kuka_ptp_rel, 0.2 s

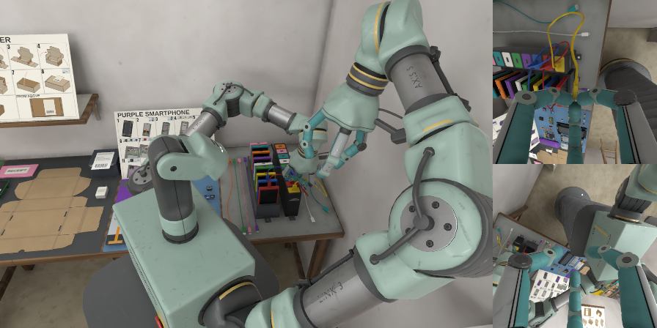R joints 155 23 -107 82 -73 143 30, 282 -97 623, -24 9 -97, -91 34 26, 44, tips 0 -30 147, 26 15 146, -26 15 146. L joints 105 29 -101 101 -123 113 -52, 508 159 251, 8 19 -98, 7 -98 -18, 5, tips 0 12 133, 10 -6 132, -7 -4 130. Torso joints 422. Base. Camera -95 -379 1002, 44 61 -66, 82 -57 2

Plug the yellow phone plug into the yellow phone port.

R: PTP_REL {A1 -0.07, A2 0.06, A3 -0.04, A4 -0.02, A5 -0.12, A6 0.06, A7 -0.13}
R: GRIP(43.7)
L: PTP_REL {A1 2.34, A2 6.72, A3 5.32, A4 7.12, A5 -0.64, A6 -0.40, A7 8.78}
L: GRIP(0.0)
L: SET_index({index_x -1.1, index_y 1.0, index_z -0.9})
